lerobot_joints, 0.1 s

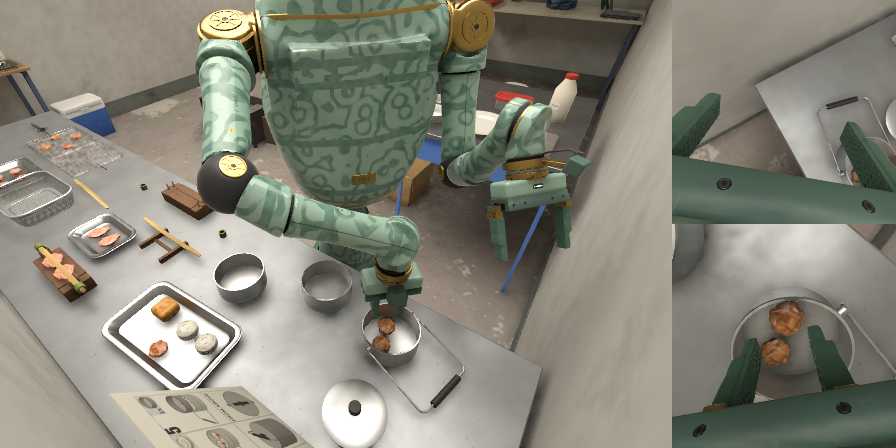R joints 72 10 -109 85 -132 79 -117, 389 -14 78, -1 0 -100, 6 100 0, 43. L joints 16 2 -7 130 52 -139 60, 450 214 269, 57 1 -82, 0 -100 -1, 110. Torso joints 446. Base. Camera 786 -204 699, -74 16 -66, 23 97 -2
{"right_j1.pos": 72.2, "right_j2.pos": 10.3, "right_j3.pos": -108.6, "right_j4.pos": 84.9, "right_j5.pos": -132.1, "right_j6.pos": 79.3, "right_j7.pos": -117.1, "right_grip.pos": 39, "left_j1.pos": 15.9, "left_j2.pos": 1.7, "left_j3.pos": -7.3, "left_j4.pos": 130.2, "left_j5.pos": 51.7, "left_j6.pos": -139.3, "left_j7.pos": 60.1, "left_grip.pos": 100, "t1.pos": 446.2, "forward.pos": 0.0, "left.pos": 0.0, "turn_left.pos": 0.0}

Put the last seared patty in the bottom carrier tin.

{"right_j1.pos": 75.0, "right_j2.pos": 15.4, "right_j3.pos": -107.5, "right_j4.pos": 92.0, "right_j5.pos": -132.1, "right_j6.pos": 82.3, "right_j7.pos": -114.6, "right_grip.pos": 39, "left_j1.pos": 15.8, "left_j2.pos": 1.8, "left_j3.pos": -7.5, "left_j4.pos": 130.1, "left_j5.pos": 51.5, "left_j6.pos": -139.1, "left_j7.pos": 60.1, "left_grip.pos": 100, "t1.pos": 446.8, "forward.pos": 0.0, "left.pos": 0.0, "turn_left.pos": 0.0}
